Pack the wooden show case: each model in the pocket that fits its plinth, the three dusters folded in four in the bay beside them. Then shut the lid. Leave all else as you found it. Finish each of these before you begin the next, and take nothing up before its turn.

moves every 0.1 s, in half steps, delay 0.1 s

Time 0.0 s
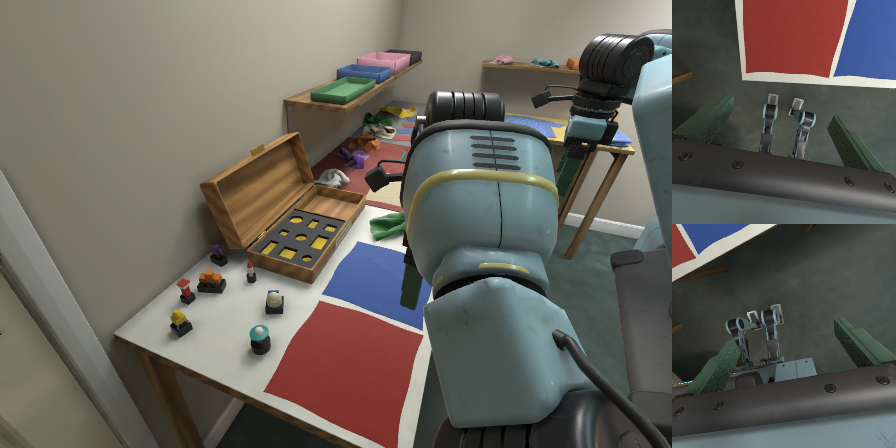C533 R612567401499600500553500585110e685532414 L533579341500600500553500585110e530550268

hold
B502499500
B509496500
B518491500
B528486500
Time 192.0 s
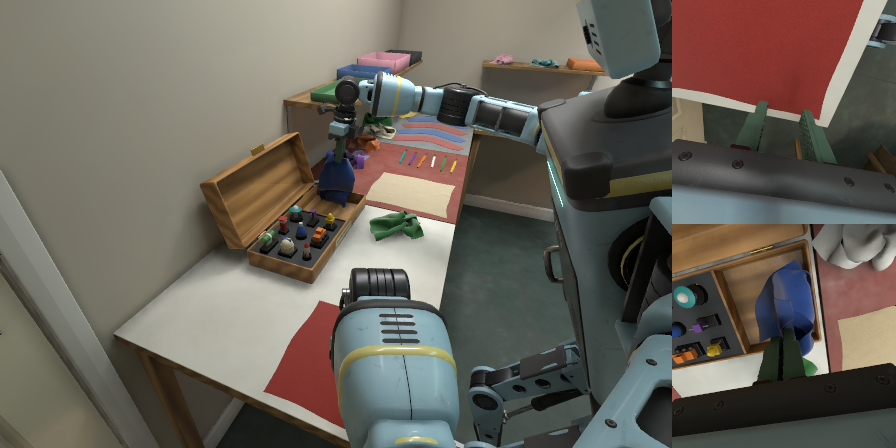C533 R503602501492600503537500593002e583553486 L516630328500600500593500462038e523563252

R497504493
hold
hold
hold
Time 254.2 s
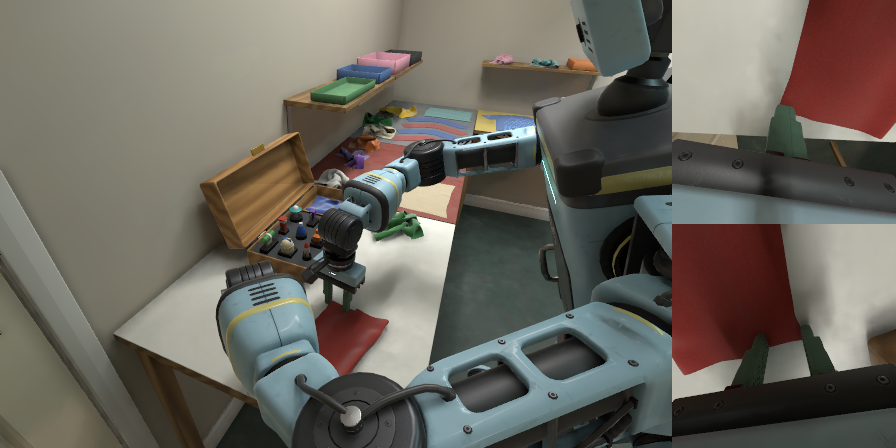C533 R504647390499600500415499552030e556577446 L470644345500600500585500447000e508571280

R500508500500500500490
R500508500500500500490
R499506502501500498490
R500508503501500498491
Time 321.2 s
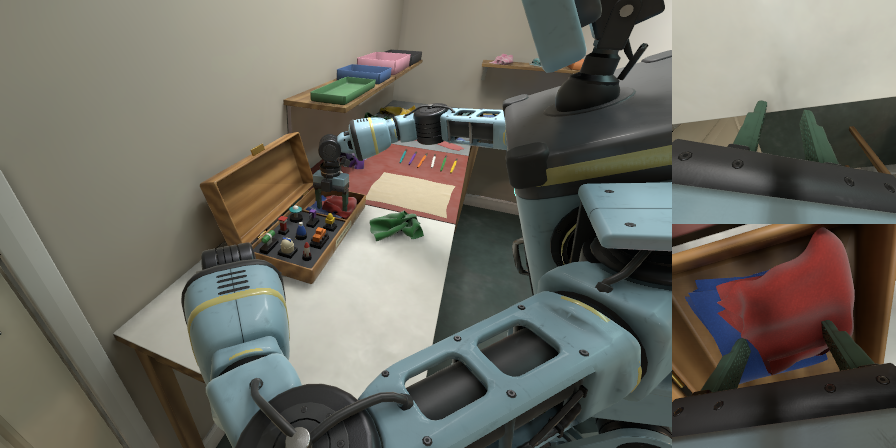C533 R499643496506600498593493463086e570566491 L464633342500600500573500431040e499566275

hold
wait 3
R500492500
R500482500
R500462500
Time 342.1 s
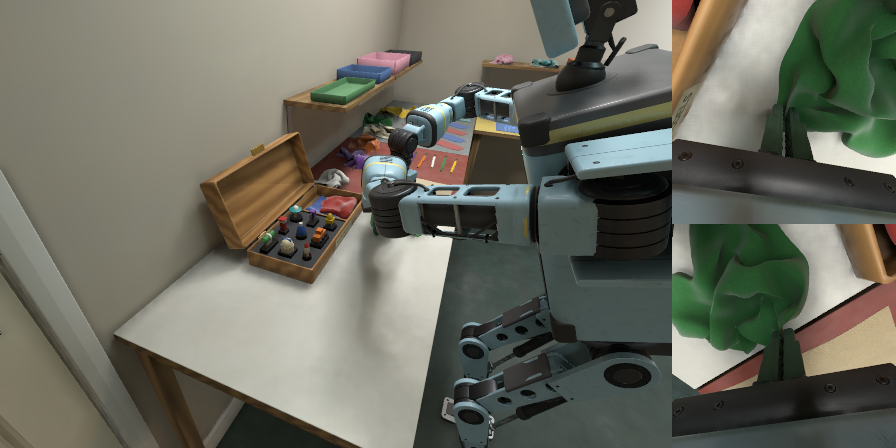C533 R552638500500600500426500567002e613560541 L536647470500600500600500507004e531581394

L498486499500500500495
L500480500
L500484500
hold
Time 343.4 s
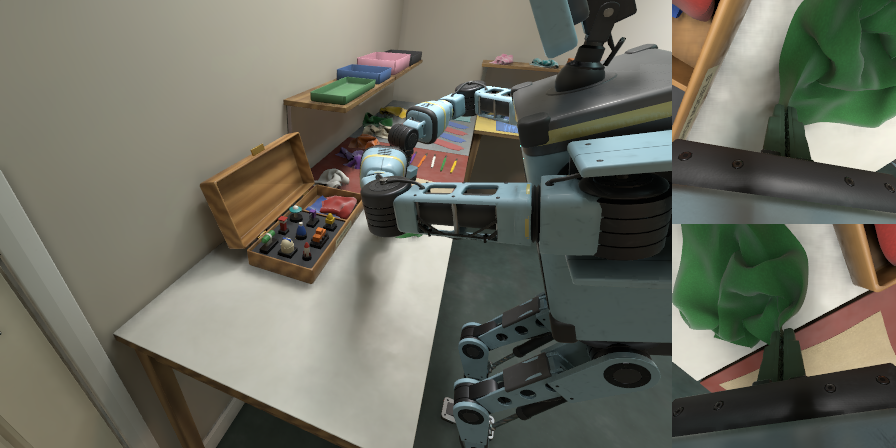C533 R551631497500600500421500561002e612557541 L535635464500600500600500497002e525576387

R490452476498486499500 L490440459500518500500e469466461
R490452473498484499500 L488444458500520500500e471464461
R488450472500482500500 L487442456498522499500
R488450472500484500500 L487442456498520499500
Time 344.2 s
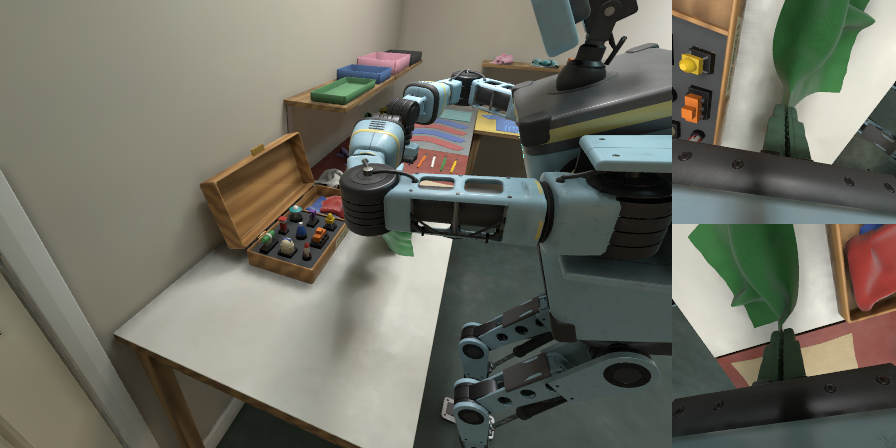C533 R546609485500600500410500543002e603548537 L529610445500600500595500470002e515563370

R485446465500488500500 L485444455498516499500
R484444464500492500500 L484442457500510500500
R485446462 L482446456e490462459
R484448460 L482444456e490444454
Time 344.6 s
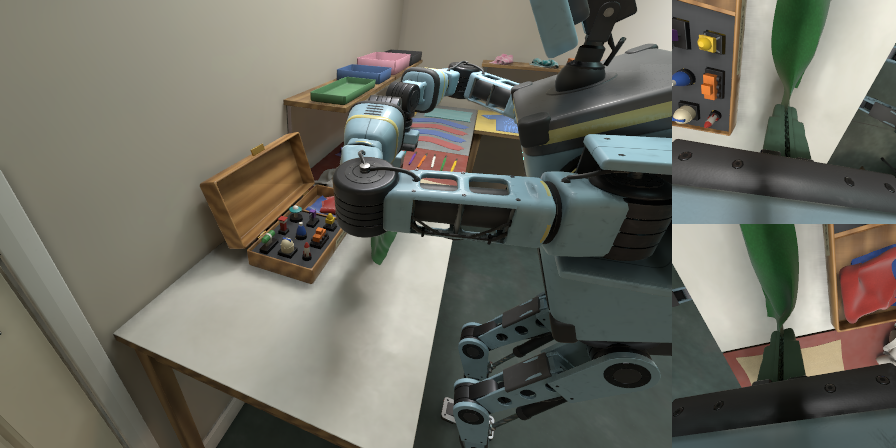C533 R543598477500600500407500537002e597542533 L526598436500600500593500463002e512556361

R484448460 L482446456e494446457
R486454464 L484454460e496464461
R486458471 L487458466e497474469
R489470478 L490470473e499480477
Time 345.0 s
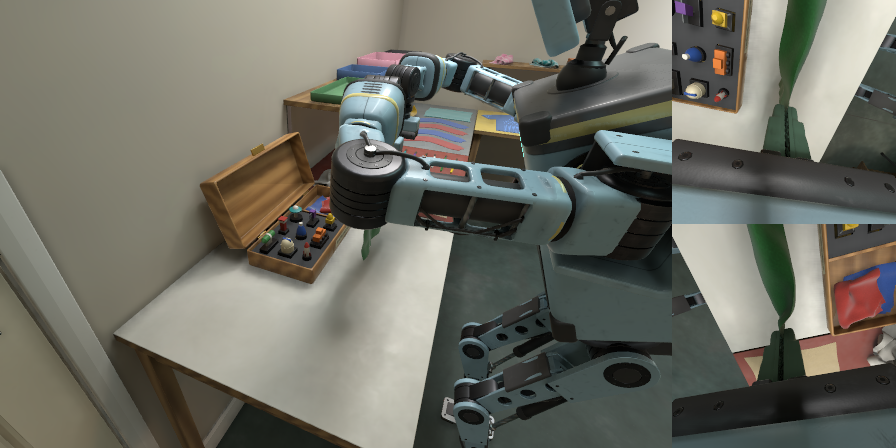C533 R539588469500600500407500537002e591536528 L523588427500600500593500463002e511547352

R493478485 L493478483e501476481
R497488490 L496488492
hold
hold
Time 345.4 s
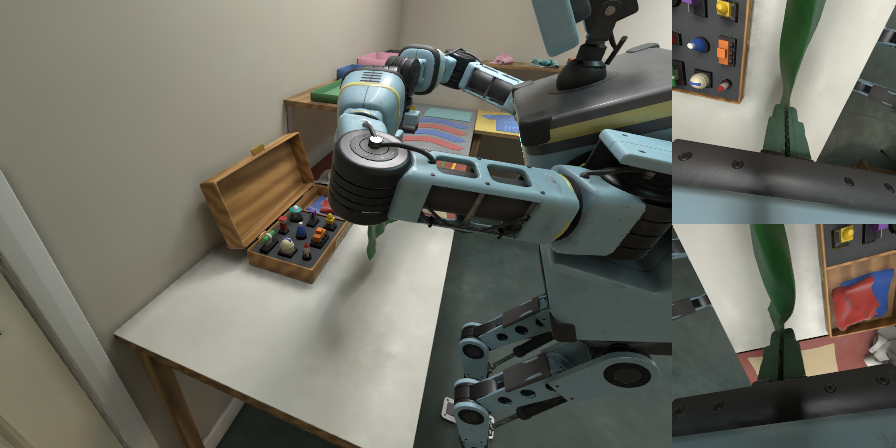C533 R539585467500600500407500537002e589534526 L522585425500600500593500463002e511544350

hold
hold
hold
hold
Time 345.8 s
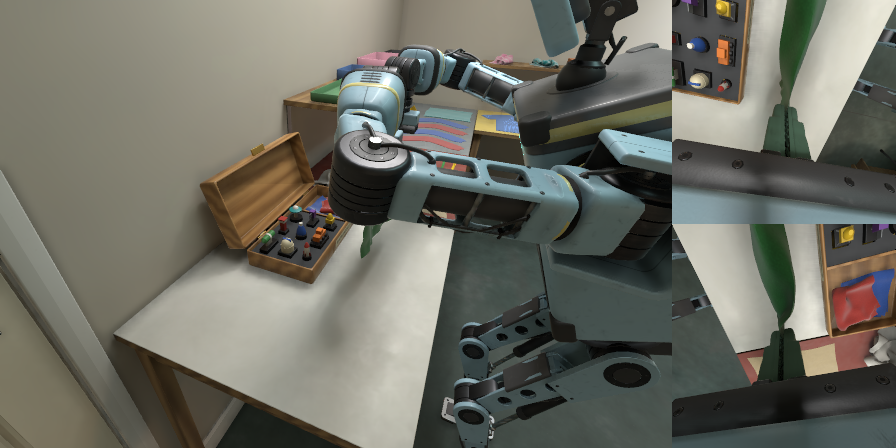C533 R539585467500600500407500537002e589535526 L522585425500600500593500463002e511544350

hold
hold
hold
hold
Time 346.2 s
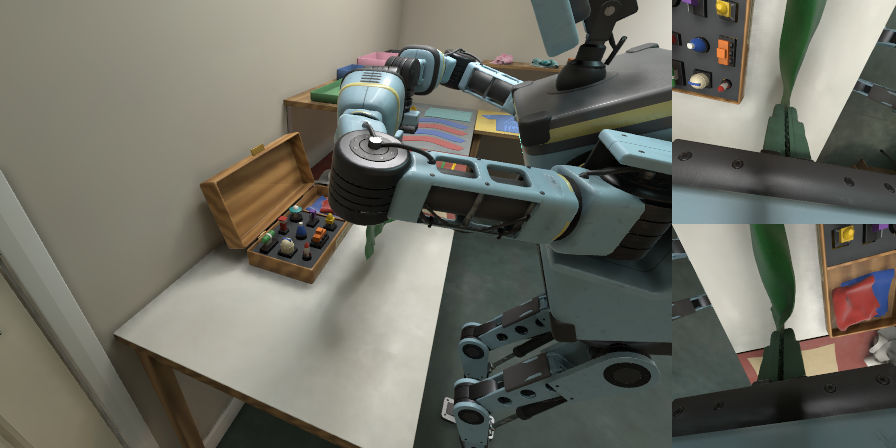C533 R539585467500600500407500537002e589535526 L522585425500600500593500463002e511544350

hold
hold
hold
hold
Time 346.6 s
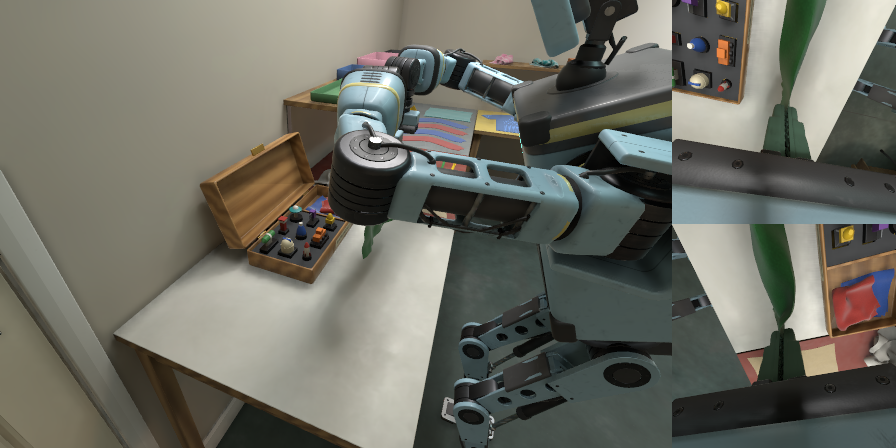C533 R539585467500600500407500537002e589535526 L522585425500600500593500463002e511544350

hold
hold
hold
hold
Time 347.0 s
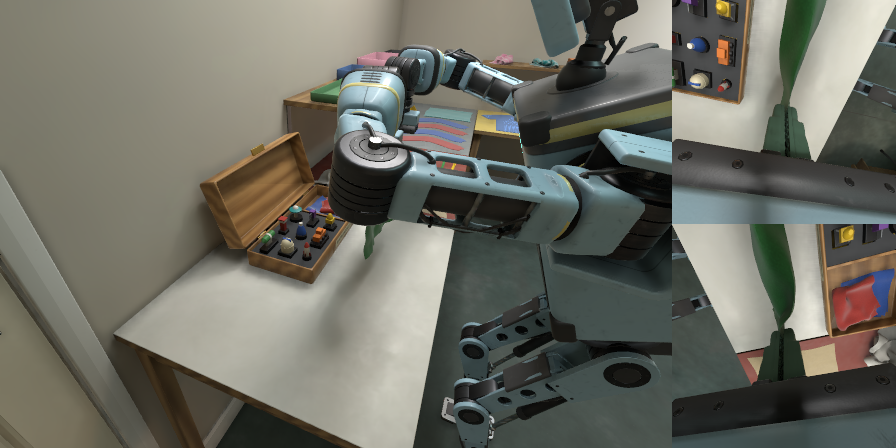C533 R539585467500600500407500537002e589535526 L522585425500600500593500463002e511544350

hold
hold
R491502506 L490502503
R480504511 L479504505
R467508516 L466506510500502500500
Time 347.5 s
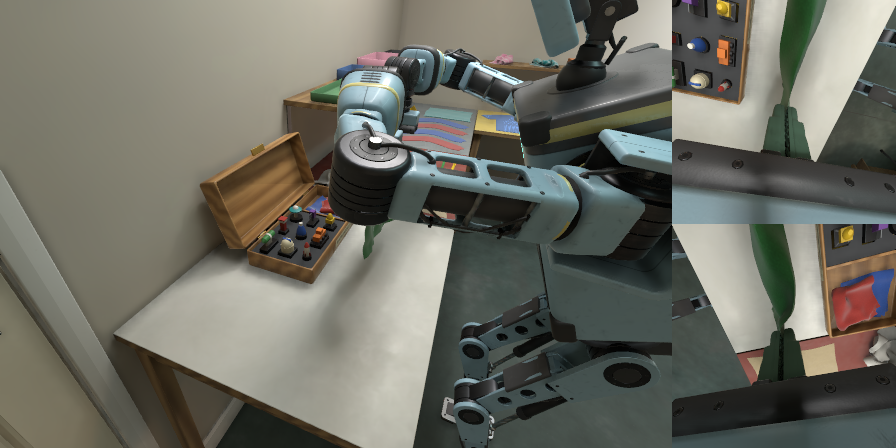C533 R537585468500600500407500537002e589535526 L520585425500600500593500463002e511544350

R460510519 L459508513
R459514520 L455514515
R460518519 L456518513
R467528516 L465528512
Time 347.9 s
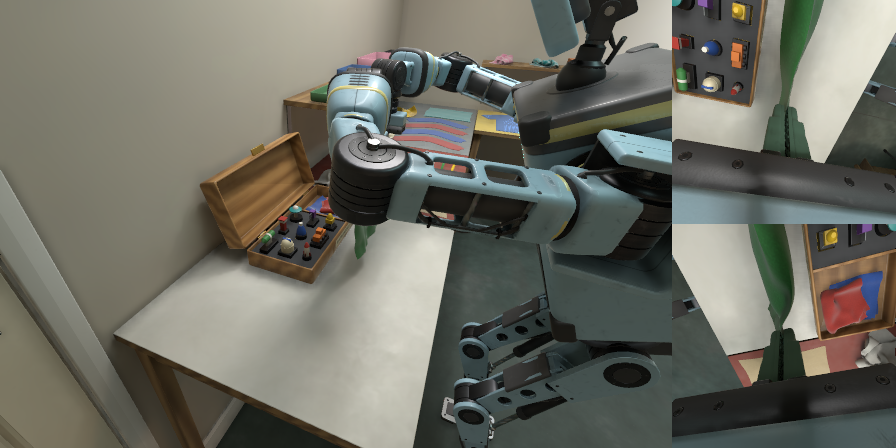C533 R529587472500600500407500537002e586538524 L512587428500600500593500462002e511546353

R478536511e494514498 L475536507
R496540502e499512502 L497540500e498518496
R516536494500502500500 L517536493e499514492
R534528487 L531526487e499512487
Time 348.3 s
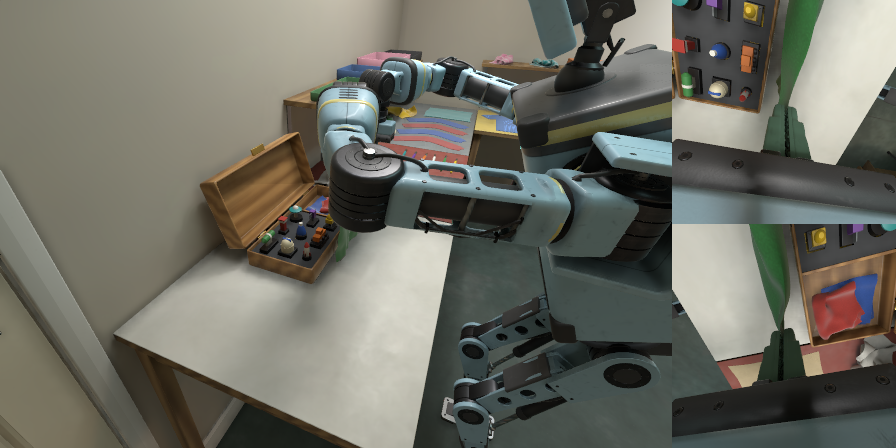C533 R526595473500600500407500537002e585541524 L508595429500600500593500462002e511550352

R541524483 L539524483e499514484
R544516482 L543518481e499510480
R544510482 L544512482
R544508482 L544508482
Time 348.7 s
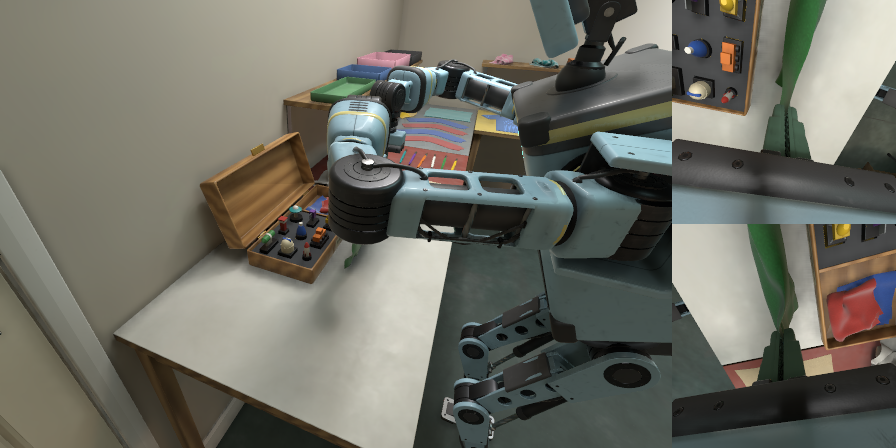C533 R535599470500600500407500538002e588542527 L517599426500600500593500462002e511552349

R544510482 L545510480
R544510482 L544512482
R544514482 L544514482
R543518484 L541518483
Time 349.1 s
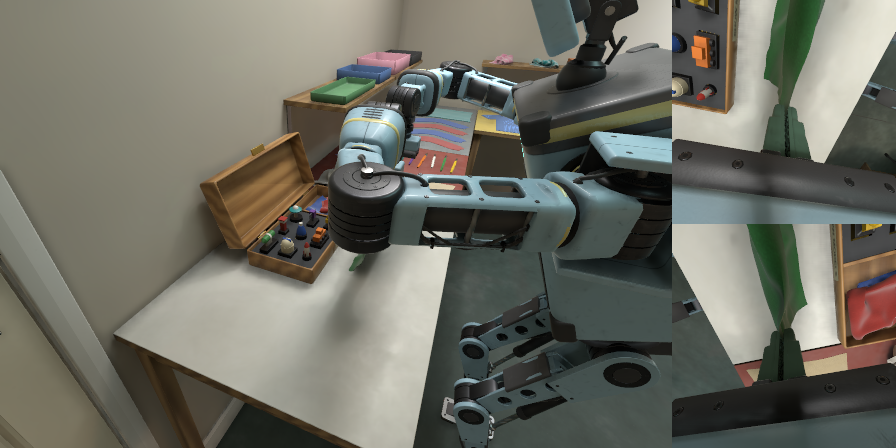C533 R544601466500600500407500538002e590543529 L526602422500600500593500462002e511554346

R541522483 L540522484
R540526484 L540526484
R538528485 L538526485e499510494
R536530484e500508503 L535530485e500510497
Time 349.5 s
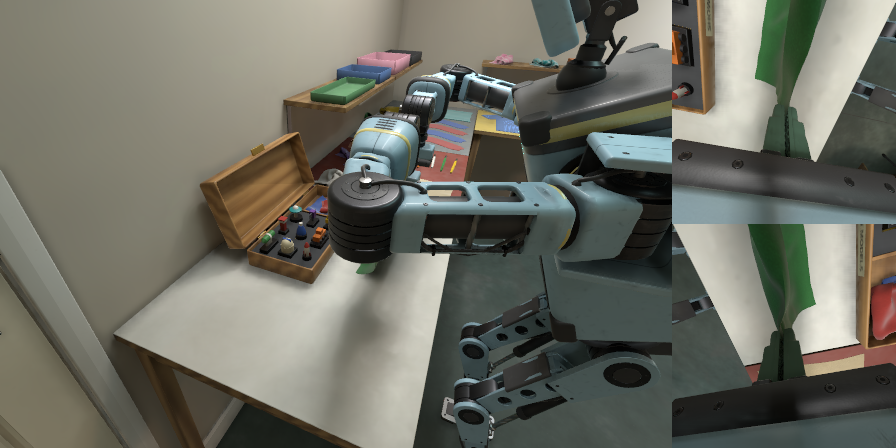C533 R553606462500600500407500538002e591546530 L535606418500600500593500462002e511557345

R535532485 L532532486
R531534487 L531534487
R530536489 L528536488
R527534490 L526534491
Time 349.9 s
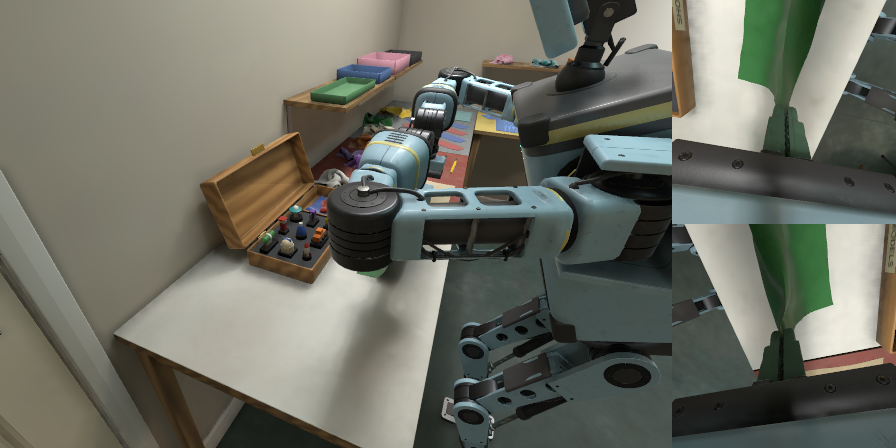C533 R560614459500600500407500538002e591549530 L542613415500600500593500462002e511561345

R521528490 L521530490
R515522493 L517522493
R511516495 L511516495
R507508497 L506508499
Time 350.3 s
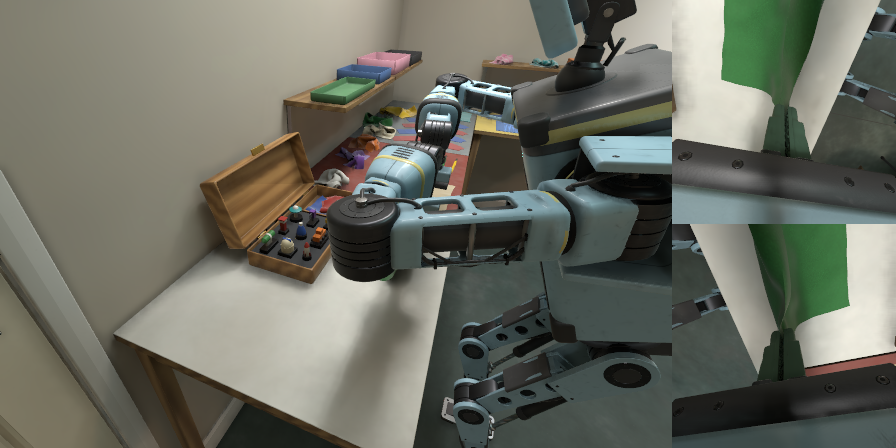C533 R564619458500600500407500538002e591552530 L546619414500600500593500462002e511564345

hold
L500500500
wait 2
R501508498500498500500 L501508496
R500518497 L501518491500498500500
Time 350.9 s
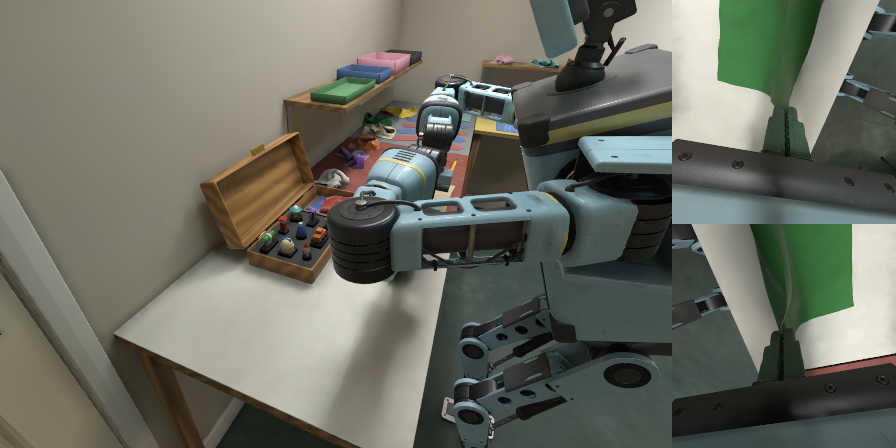C533 R565620457500600500407500538002e590553530 L547620413500600500593500462002e511565345

R495528497501496498500 L500530490499496502500
R489534495501494498500 L494536491499496502500
R480536501 L482534497500496500500
R473530508 L472528505
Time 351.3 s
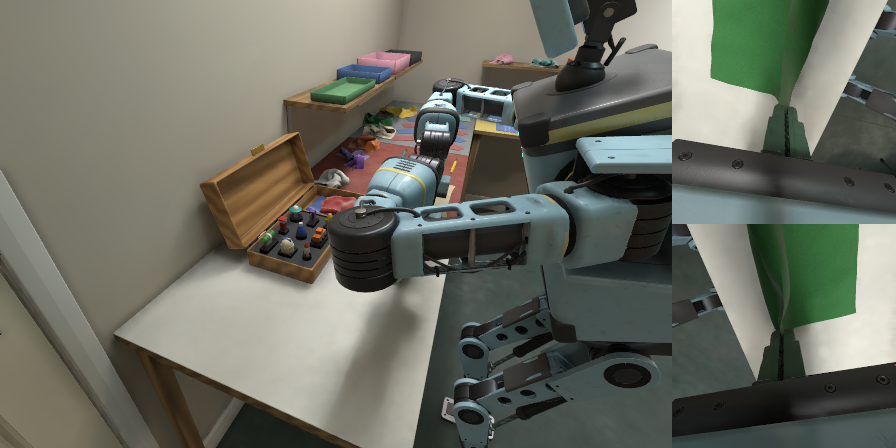C533 R563626456501600500406501534002e588557528 L546627412500600499594500465002e512569343

R468526511 L467526509
R466524513e495504494 L468526511
R466524513 L466524513
R465526512 L465524512
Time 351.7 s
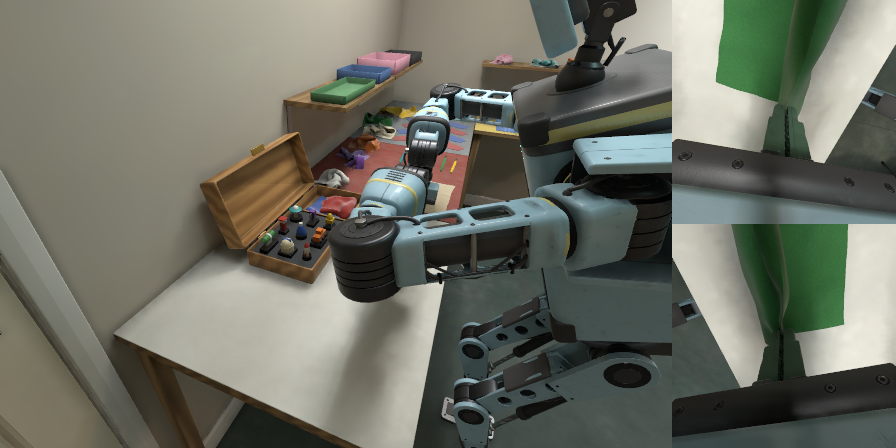C533 R556632459501600500406501534002e588558527 L539632414500600500594500465002e513571342

R466528513 L468528511
R468528514 L469528513
R472530512 L470530511
R473532510 L471530509
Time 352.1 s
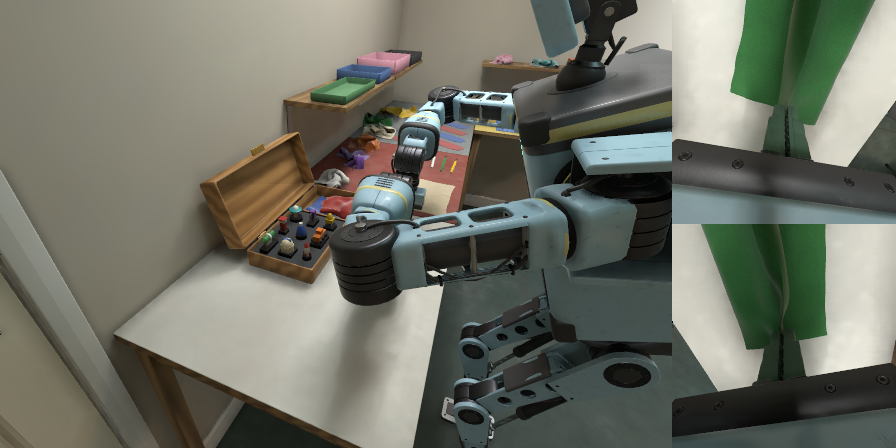C533 R549638462501600500406501534002e586562526 L532638416500600500594500465002e513573343

R477530508 L478530507
R484528506 L484528506e501506506
R489522505 L489522505
R493514503 L493514503
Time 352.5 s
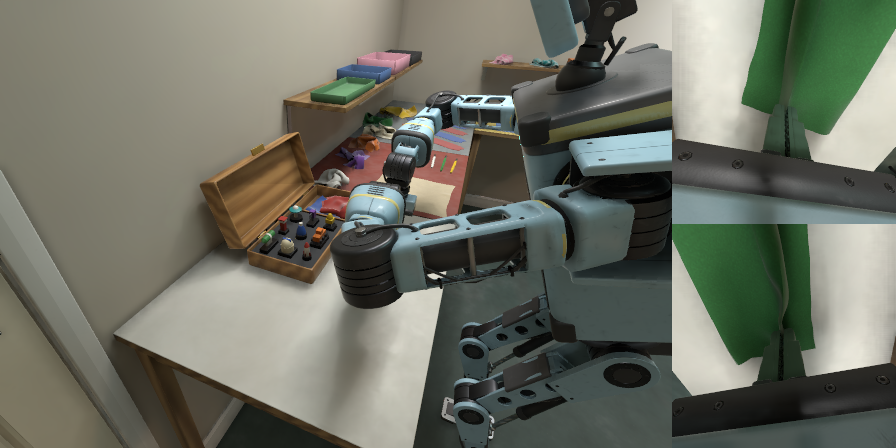C533 R545644463501600500406501534002e585565524 L528644418500600500594500465002e514575344

R496508502 L497508500
hold
hold
hold
R499502502499500502510 L497502500500500500510
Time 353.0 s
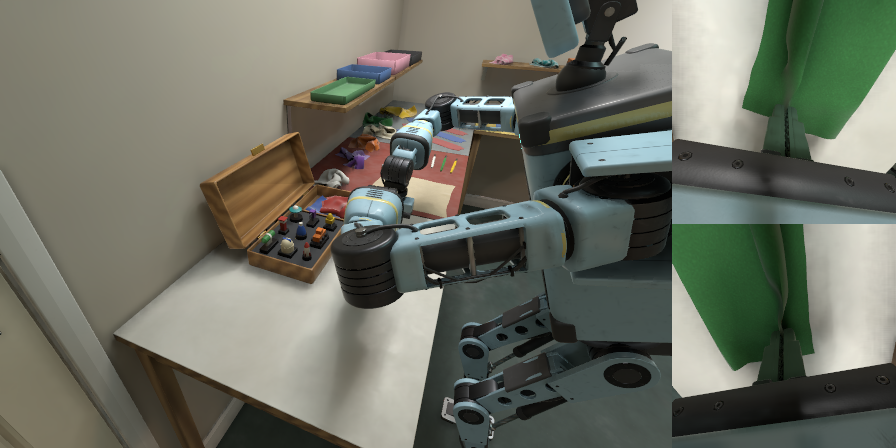C533 R544645463501600500406501534002e585566524 L527646418500600500594500465002e514576344

R496502502499500502524 L493504503500500500524
R490502503 L488502504
R485500504500500500519 L487500505500500500522
R484498506 L484500506
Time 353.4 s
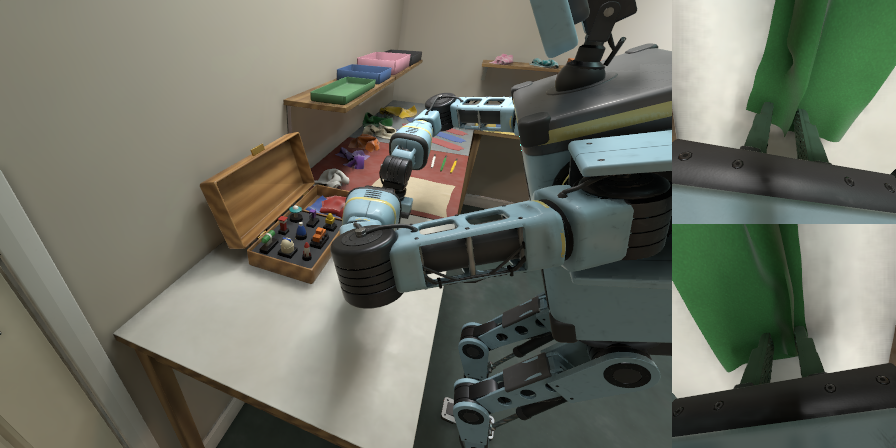C533 R542646464500600500406500534040e585566524 L525646419500600500594500465039e514576344

R485500507 L485500507
R488500504 L488500506
R490500503 L490498503
R493494503e497490498 L494494501
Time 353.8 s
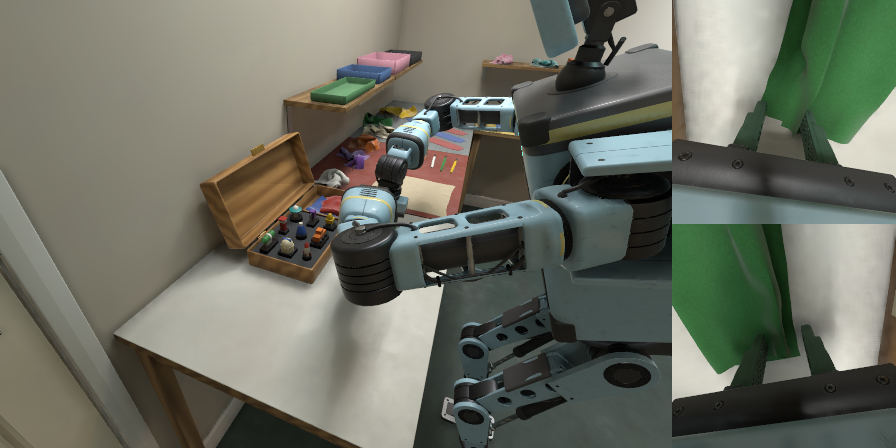C533 R539646465500600500406500534040e585566523 L523646420500600500594500465040e514575345

R497488500500500500503 L497488500500500500503
R500472500 L499472502
R502454501500502500500 L499454494
R506438502500514500500 L494438467
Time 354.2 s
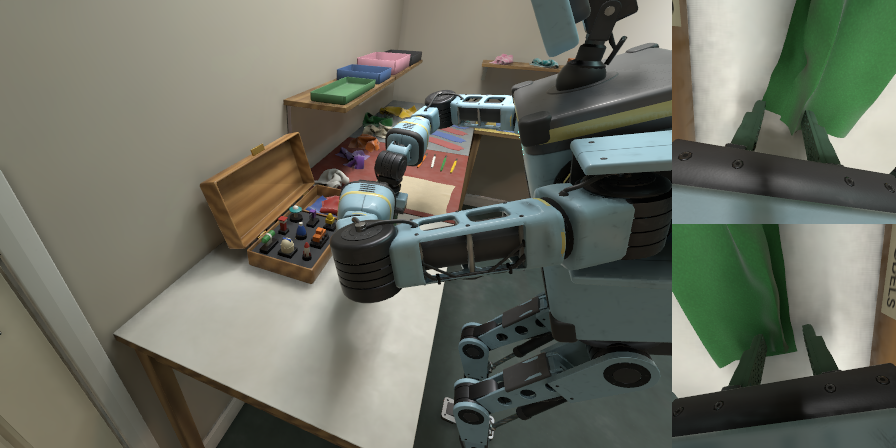C533 R539640465500600500406500535043e585562524 L522640420500600500594500465043e513572344

R514438500500526500500 L491440440
R510460500500520500500 L492460453
R503486500 L498486482
hold
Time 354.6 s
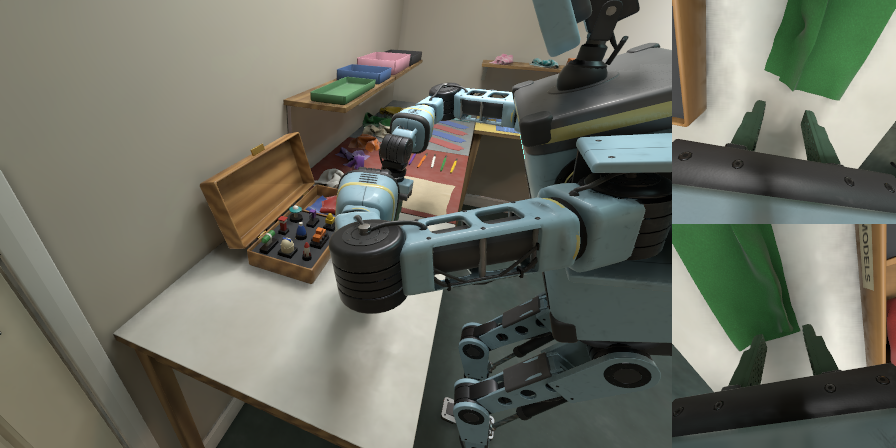C533 R541631465500600500411500546043e587558526 L521632411500600500594500465043e513568335

L499502502
hold
hold
hold
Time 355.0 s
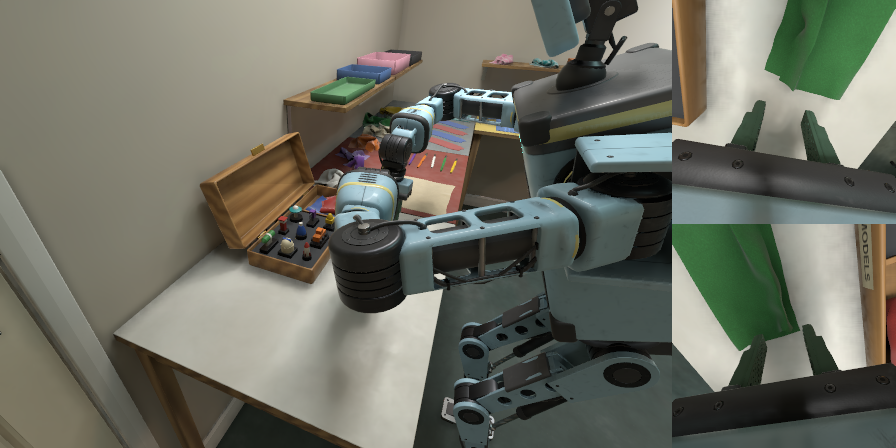C533 R541631465500600500411500546043e586558526 L521632411500600500594500465043e513568335

R501500498
hold
L500500497
hold
L500500500
R500502500500506500500 L500500497
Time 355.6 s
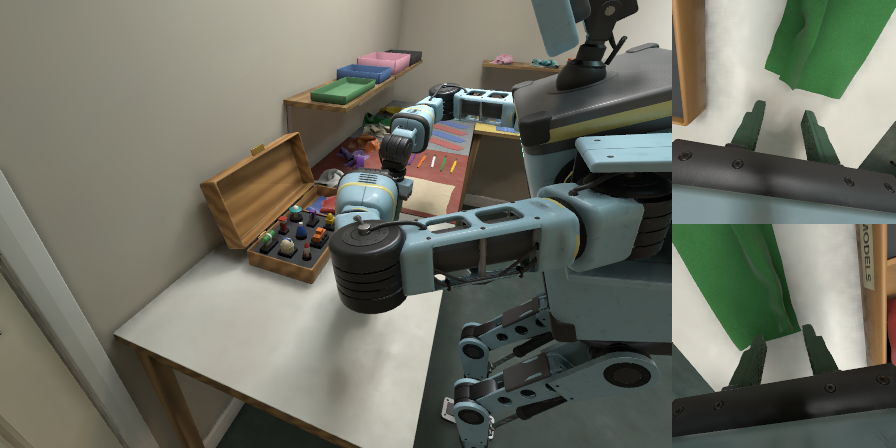C533 R541631465500600500411500546043e586558526 L521632411500600500594500465043e513568335

R503502500500516500500 L499498492
R506504499500526500500e500498500 L497494483
R508504499500532500500 L497492481
R510504497500534500500 L496492478e500486478
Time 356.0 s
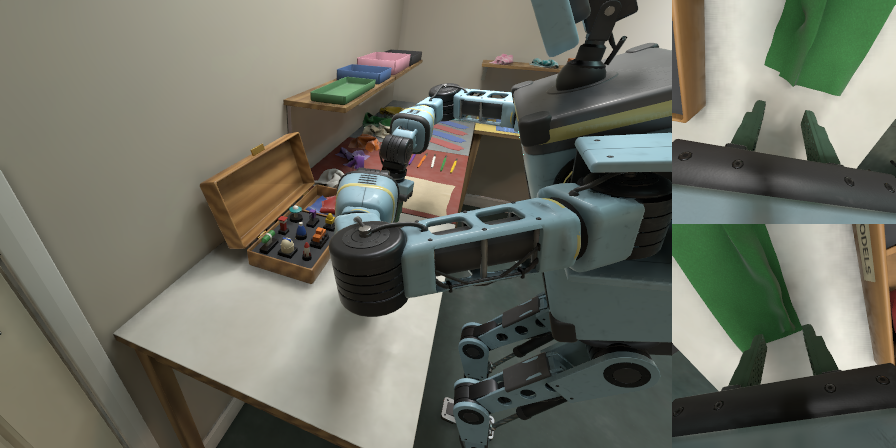C533 R542632465500600500419500558043e587558526 L520631409500600500594500465043e513567332

R510504497500536500500 L496492478
R508506499501536498500 L497492476
R508504499501536498500 L497492476
R510504497500536500500 L494494477
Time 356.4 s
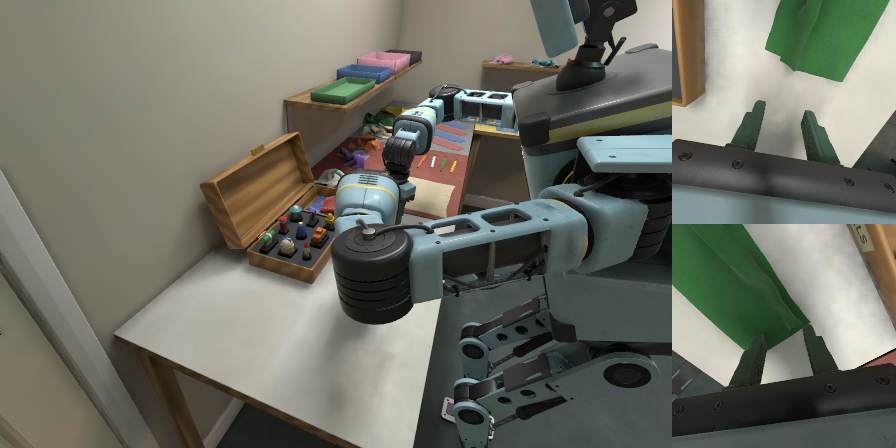C533 R544633464500600500437500577043e587560527 L520629404500600500594500465043e514565327

R510506497500536500500 L496494478
R508506499500536500500 L496492478
R508504499500536500500e502500501 L496492478
R508504499500534500500 L496492478
